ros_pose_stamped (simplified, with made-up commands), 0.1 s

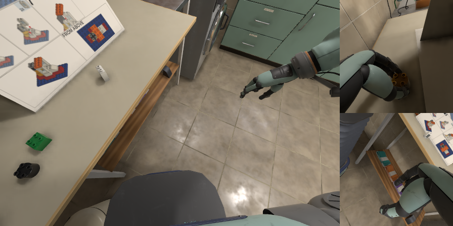R 400 -300 893, -1 0 -100, 18 98 0, 32, tips 12 9 104, 13 69 105, 5 37 62. L 678 427 920, -4 -47 -88, -100 8 0, 26, tips 13 -20 104, 18 -58 105, 3 -58 105. Base. Camera 202 -8 1229, 43 -7 -90, -10 -99 3
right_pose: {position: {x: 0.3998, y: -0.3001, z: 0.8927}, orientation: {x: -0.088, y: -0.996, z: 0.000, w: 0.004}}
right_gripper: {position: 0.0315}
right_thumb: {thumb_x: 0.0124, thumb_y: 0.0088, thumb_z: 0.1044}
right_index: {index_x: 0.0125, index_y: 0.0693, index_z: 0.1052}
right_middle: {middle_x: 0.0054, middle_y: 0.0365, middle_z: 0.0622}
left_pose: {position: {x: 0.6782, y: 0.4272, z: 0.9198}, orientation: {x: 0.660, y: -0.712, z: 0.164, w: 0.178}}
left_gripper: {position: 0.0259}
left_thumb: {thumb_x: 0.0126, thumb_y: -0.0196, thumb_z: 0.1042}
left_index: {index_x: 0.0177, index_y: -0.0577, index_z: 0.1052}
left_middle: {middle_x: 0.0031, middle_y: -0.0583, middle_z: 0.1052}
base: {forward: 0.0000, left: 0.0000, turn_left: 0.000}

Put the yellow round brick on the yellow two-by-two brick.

right_pose: {position: {x: 0.3998, y: -0.3002, z: 0.8927}, orientation: {x: -0.088, y: -0.996, z: 0.000, w: 0.004}}
right_gripper: {position: 0.0313}
right_thumb: {thumb_x: 0.0125, thumb_y: 0.0082, thumb_z: 0.1044}
right_index: {index_x: 0.0126, index_y: 0.0687, index_z: 0.1052}
right_middle: {middle_x: 0.0054, middle_y: 0.0366, middle_z: 0.0617}
left_pose: {position: {x: 0.6717, y: 0.4384, z: 0.9423}, orientation: {x: 0.687, y: -0.685, z: 0.172, w: 0.173}}
left_gripper: {position: 0.0109}
left_thumb: {thumb_x: 0.0136, thumb_y: -0.0314, thumb_z: 0.1017}
left_index: {index_x: 0.0171, index_y: -0.0490, index_z: 0.1033}
left_middle: {middle_x: 0.0033, middle_y: -0.0544, middle_z: 0.1041}
base: {forward: 0.0000, left: 0.0001, turn_left: 0.000}
